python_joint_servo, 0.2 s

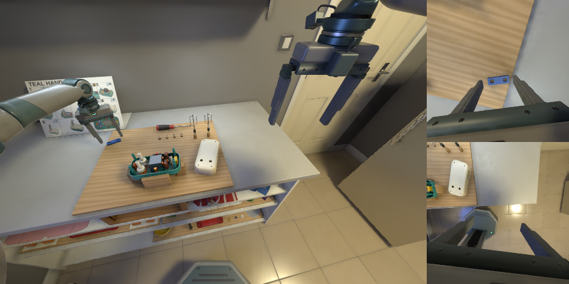R joints 126 47 -92 118 -57 100 -107, 452 -224 1193, 0 0 -100, 0 -100 0, 128. L joints 90 53 -93 63 92 -88 -137, 693 535 915, 0 -1 -100, -55 84 -1, 82. Torso joints 677. Base. Camera 139 1 1407, 73 0 -69, 0 -100 0
right.servo_j([2.201, 0.822, -1.600, 2.054, -0.987, 1.746, -1.862])
right.gripper.move(0.128)
left.servo_j([1.569, 0.930, -1.615, 1.105, 1.600, -1.528, -2.388])
left.gripper.move(0.082)
torso.move(0.677)
base.move(0.000, 0.000, 0.000)

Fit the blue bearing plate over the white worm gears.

left.servo_j([1.560, 0.923, -1.616, 1.085, 1.591, -1.513, -2.418])
